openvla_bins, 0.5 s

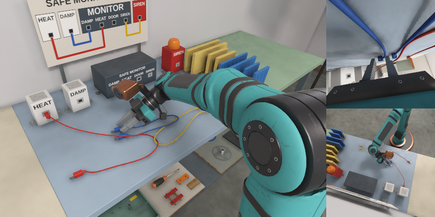R -148 64 814, -76 65 6, 43 57 -70, 27. Camera 579, 4 -78 -62

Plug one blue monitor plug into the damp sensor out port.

129 128 127 128 128 128 28
